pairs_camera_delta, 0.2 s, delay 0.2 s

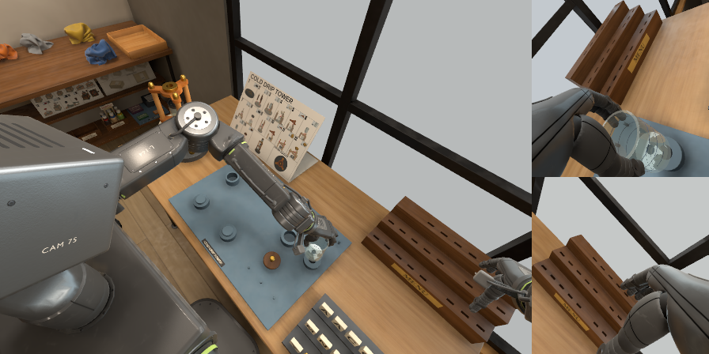R 412 209 470, -3 62 78, 66 -58 49, 81, tips 13 -10 103, 18 89 104, 3 90 105, -11 90 102, -24 88 86. L 150 190 709, -3 62 78, -99 9 -11, 51, tips 13 -8 105, 20 -71 105, 5 -71 105, -8 -34 49, -18 -33 45. Base. Camera 820, 3 -62 -78

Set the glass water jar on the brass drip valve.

R: position x=+0 y=+0 z=+0 | L: position x=-54 y=-89 z=-40 rotation rx=+0.2 ry=-4.1 rz=-4.7 grip=-15 thumb thumb_x=+2 thumb_y=-22 thumb_z=-3 index index_x=-1 index_y=+11 index_z=-1 middle middle_x=+0 middle_y=+11 middle_z=-2 ring ring_x=+0 ring_y=-1 ring_z=-1 little little_x=+0 little_y=-1 little_z=-1 | base forward=+0 left=+0 turn_left=+0.0
